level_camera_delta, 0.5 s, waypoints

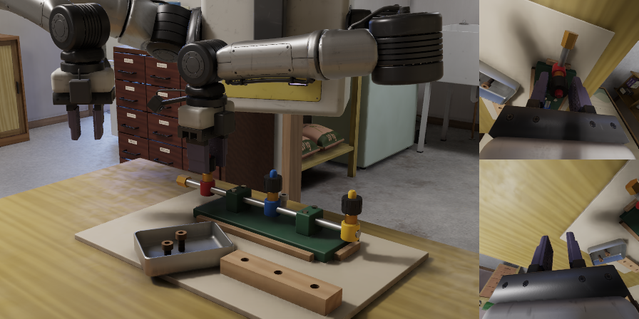R -258 261 1018, 0 100 0, 100 0 8, 26. L -56 320 1031, 0 100 0, 58 0 82, 37. Base. Camera 417, 0 29 96, 100 0 0

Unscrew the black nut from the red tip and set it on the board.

R500500500 L500500500500628500500 B500500500
